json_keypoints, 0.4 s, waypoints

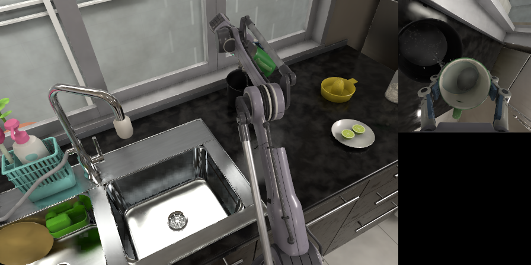R 616 -326 1045, 5 -65 -76, 24 -73 64, 78. Camera -123 222 1616, 65 -27 -71, -44 -90 -6
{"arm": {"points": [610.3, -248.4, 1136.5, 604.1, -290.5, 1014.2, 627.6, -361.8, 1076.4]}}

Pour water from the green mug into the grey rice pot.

{"arm": {"points": [614.7, -239.3, 1129.1, 604.7, -294.4, 1014.2, 628.3, -353.9, 1074.2]}}
